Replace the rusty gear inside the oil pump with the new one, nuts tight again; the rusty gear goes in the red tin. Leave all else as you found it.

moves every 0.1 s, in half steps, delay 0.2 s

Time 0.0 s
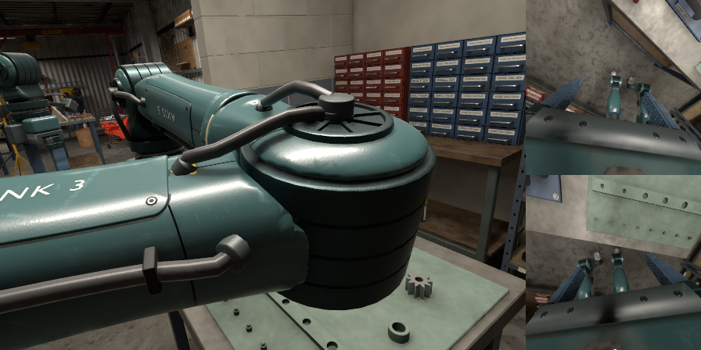C519 R466558349500600501582500443110e509516288 L388544402500600499583500444110e315506408

hold
B502502500
B507507499
B515514499
B523521498
B529527498
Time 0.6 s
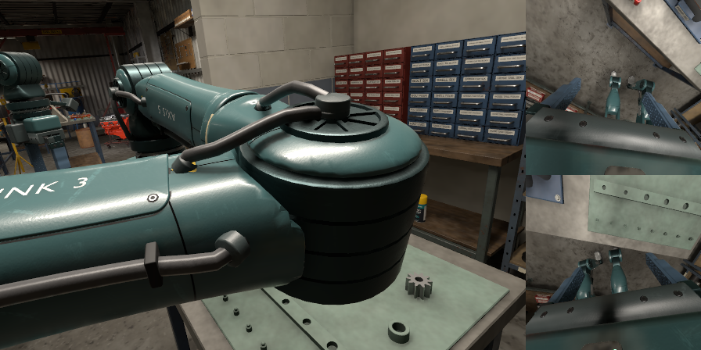C519 R466557351500600501582501443110e509516290 L388544404500600500583500444110e315506409

B533531497
B536533497
B537534497
B537534497
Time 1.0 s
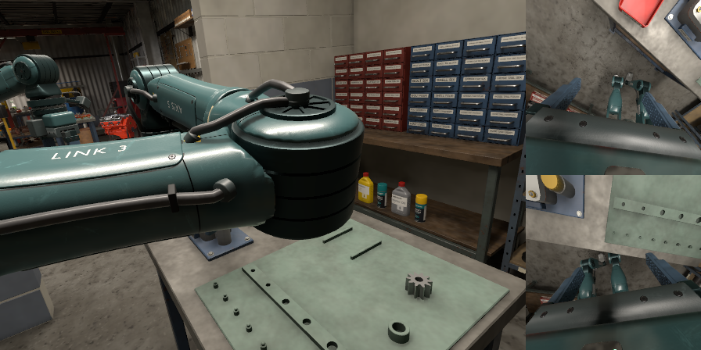C519 R463558367500600501582501443110e506516304 L386544421500600500582500443110e313506425

B535532497
B531529498
B525524498
B519518499
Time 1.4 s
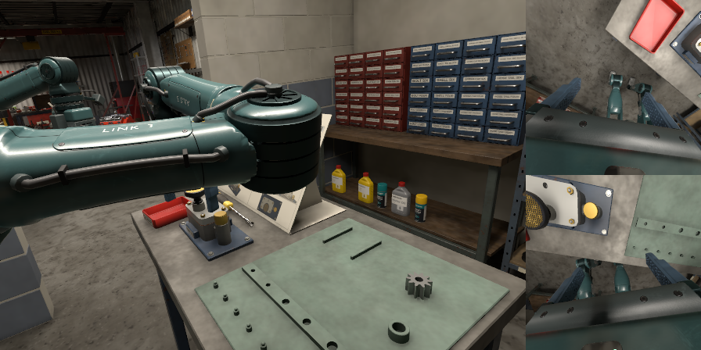C519 R461558388500600500581500442110e503516324 L384544442500600499582500443110e311506446

B512511499
hold
hold
hold
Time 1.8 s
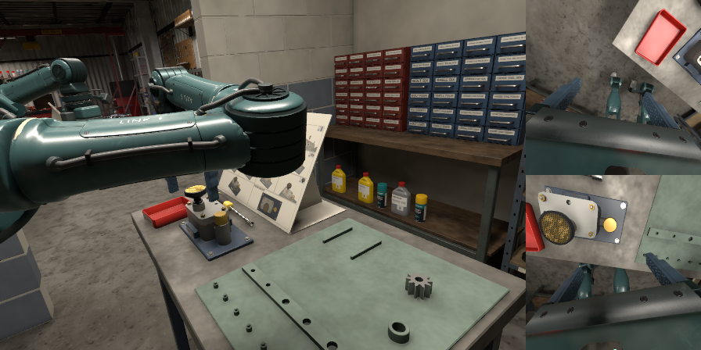C519 R460558397500600500581500442110e502516335 L383544452500600499582500442110e310506458

hold
hold
hold
hold
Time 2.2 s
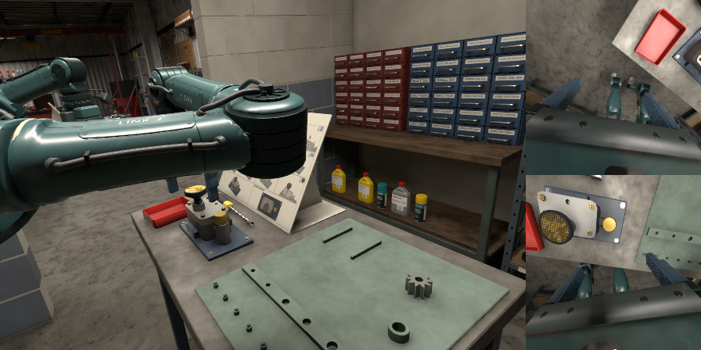C519 R460558397500600501581500442110e502516335 L383544451500600499582500442110e310506458

R498498510500514500468 L486500502
R497496522500534500500 L466500507
R493494542500560500500 L438500511
R491492556500582500500 L418500516
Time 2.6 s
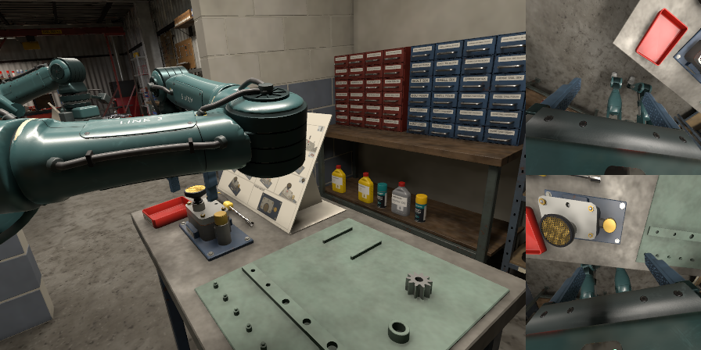C519 R460557398500600501577501436102e501516336 L381544451500600499582500442110e309506458

R490490566500596500500 L408500518
R488488570500600498500 L410502516
R488488570500602498500 L430500512
R490492566502600500500 L454500509
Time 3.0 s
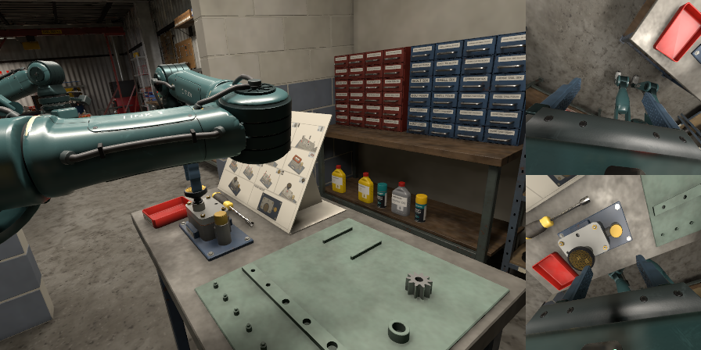C519 R458556410500600500527500404078e498515346 L364544455500600499582500442110e294508452

R493504554502582500500 L478500505
R495514540500560500500
R497520522500534500500
R498518510502514500500
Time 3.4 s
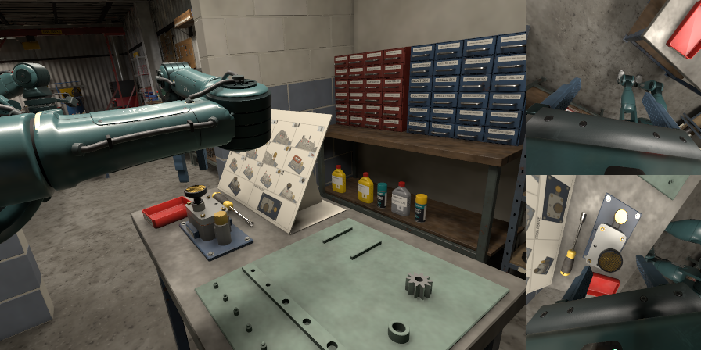C519 R455555422500600500464500407078e493514357 L356544456500600499582500442110e284510445

R500512502
hold
hold
hold
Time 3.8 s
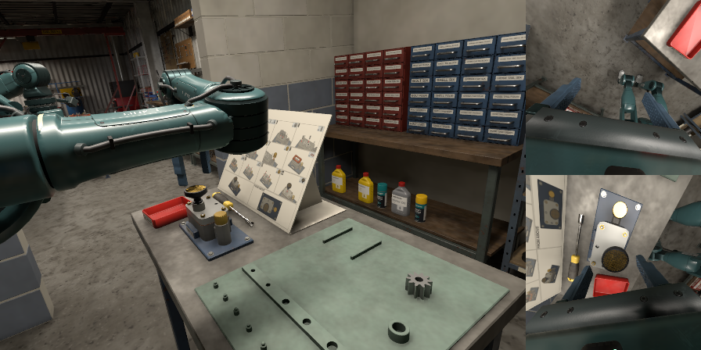C519 R455558425500600500454500411078e492515360 L356544456500600499582500442110e284510445

R498506498
R496514498
R494524500
R494532502
R496534500
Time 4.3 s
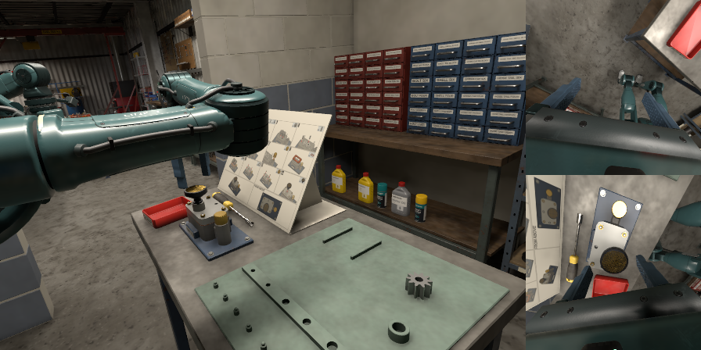C519 R455560424500600500454500411078e492516359 L356544456500600499582500442110e284510445

R498530500
R500522500
R500516500
hold
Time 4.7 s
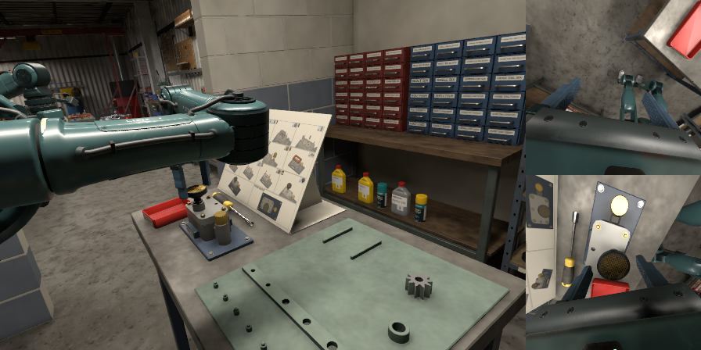C519 R454567425500600500454500411078e491519359 L356544456500600499582500442110e284510445

hold
hold
R500500500500500500460
R500500500500500500460
R500500500500500500460
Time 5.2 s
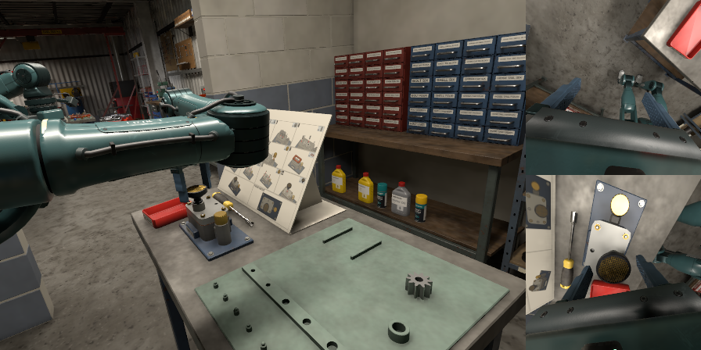C519 R454568425500600500454500411078e491520359 L356544456500600499582500442110e284510445

R500500500500500500460
R500500500500500500460
R500500500500500500490
R500500500500500500490
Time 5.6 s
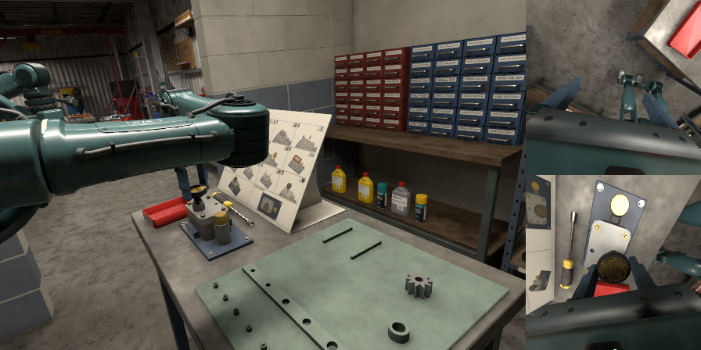C519 R454568425500600500454500411054e491520359 L356544456500600499582500442110e284510445

R500500500500500500490
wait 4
R500496500
R500492500
R500484500
R500474500
R500472498
R500474500
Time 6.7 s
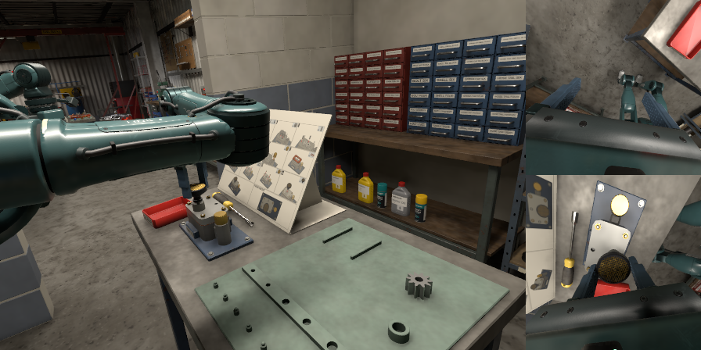C519 R454566425500600500454500411054e491520359 L356544456500600499582500442110e284510445

R500478500
R498484500
R500492500
hold
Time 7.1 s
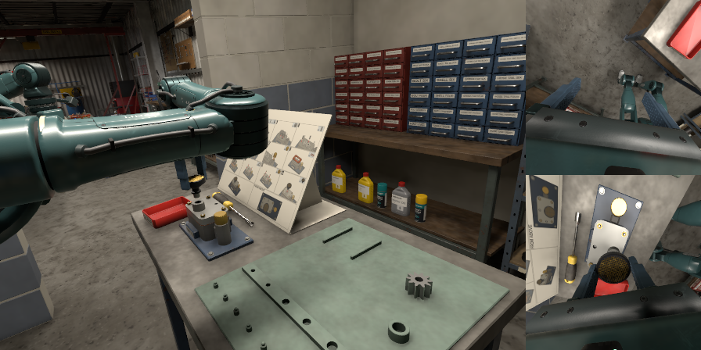C519 R454561424500600500454500411054e491517360 L356544456500600499582500442110e284510445

hold
hold
R504500488500504500500
R511500474500508500500
R523502449500514500500
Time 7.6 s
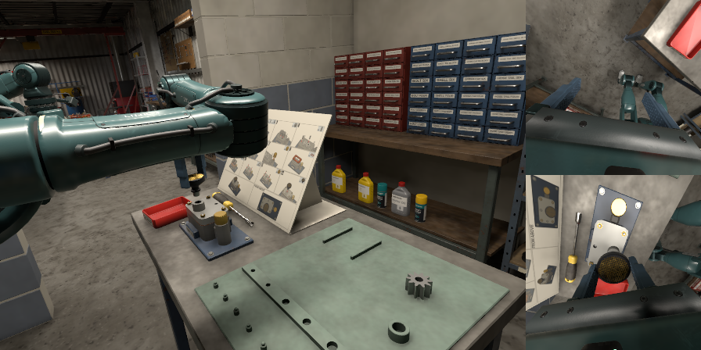C519 R454561425500600500454500411054e491517360 L356544456500600499582500442110e284510445

R534506427500520500500
R540512413500526500500
R542516407498528500500
R542526409498528500500e528506399
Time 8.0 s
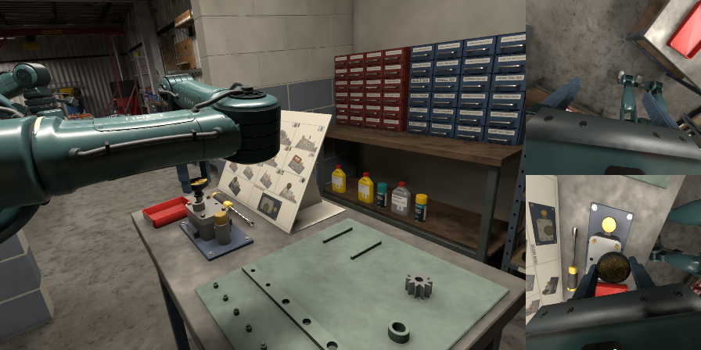C519 R458561415500600501445501416054e496518350 L356544456500600499582500442110e284510445

R542536411498528500500e520508400
R540546415498528500500e514510398
R538550417500528502500
R536552423500526500500
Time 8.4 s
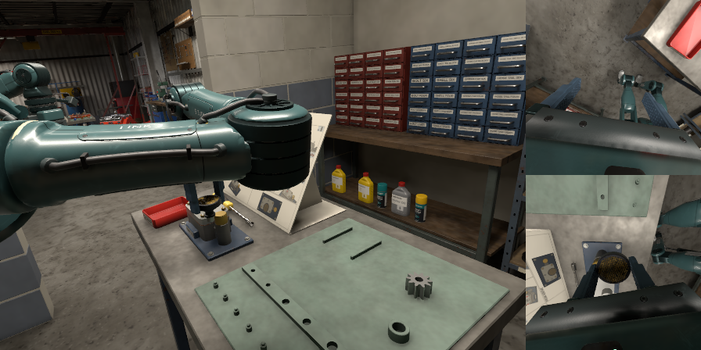C519 R467566396500600501430501429054e503519329 L356544456500600499582500442110e284510445

R532552431500522500500
R521550453498516500500
R511546476500510500500
R506536490
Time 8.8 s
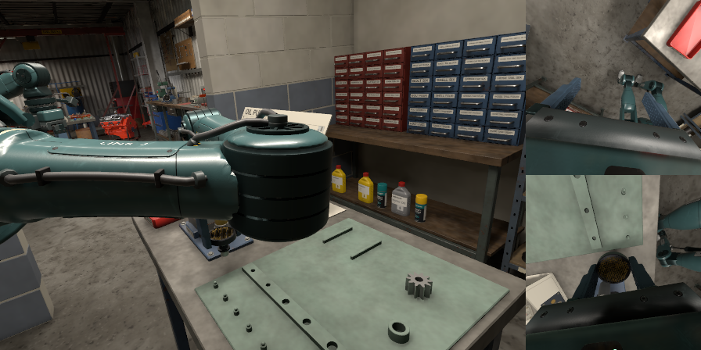C519 R475577380500600501418500443054e503522309 L356544456500600499582500442110e284510445

R502526496
R500516500
R500508502
R500504502
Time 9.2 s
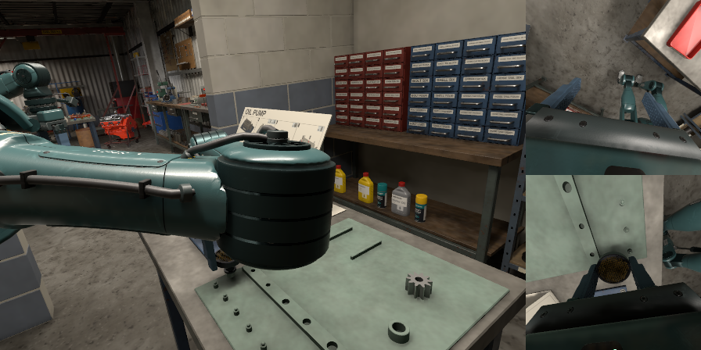C519 R477585376500600500415500447054e502524305 L356544456500600499582500442110e284510445

hold
hold
R500504502500500500522
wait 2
R500500500
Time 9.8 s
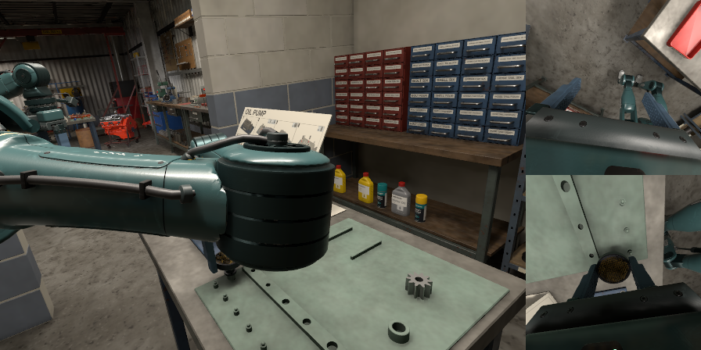C519 R477586376500600500415500447056e502524305 L356544456500600499582500442110e284510445

hold
hold
R500494500
R500484500
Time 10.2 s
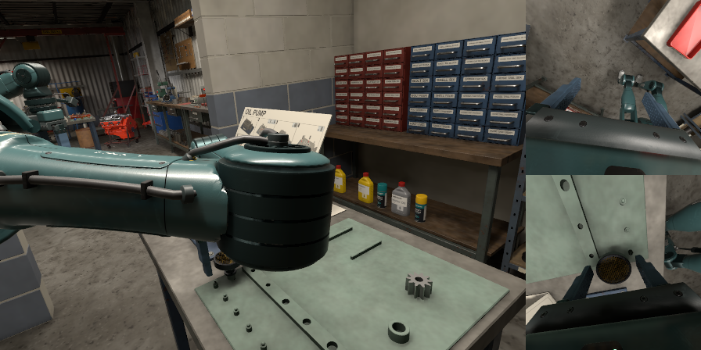C519 R477587376500600500415500447076e502524305 L356544456500600499582500442110e284510445

R498470504500510500460
R494458512500526500460
R487458526500552500460
R481466540500582500460
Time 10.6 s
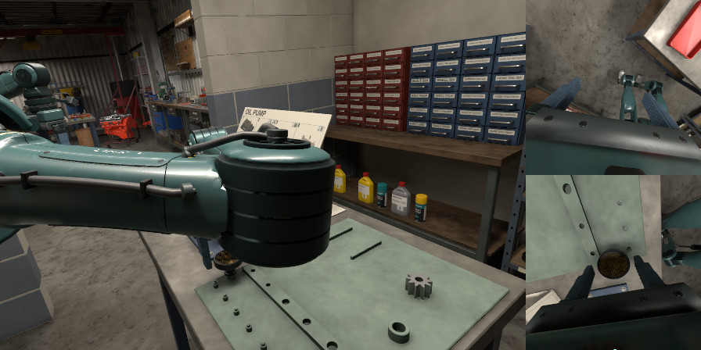C519 R477582377500600500413500452066e502523305 L356544456500600499582500442110e284510445

R475474551498604500500e506498566
R473478555500614500500
R473480555500616498500
R473480555500616500500
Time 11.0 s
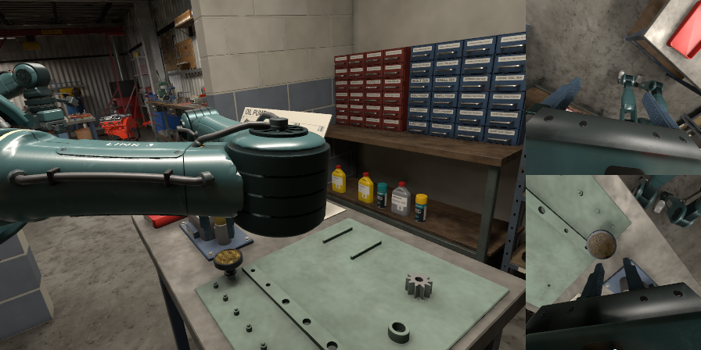C519 R472575386500600500401500511030e503523315 L356544456500600499582500442110e284510445

R471482557500618500500
R471488559500618500500
R471492559500620498500
R471492559500620498500e484498566
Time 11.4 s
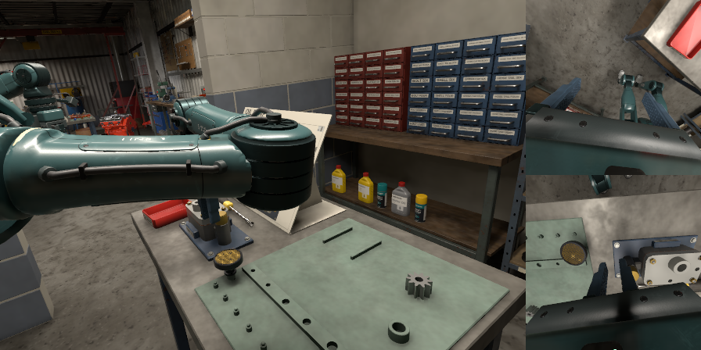C519 R466571397500600500443500582022e502523329 L356544456500600499582500442110e285510445

R473496555500612500500
R475504549502598500500
R483510536502572500500
R490514520500542500500
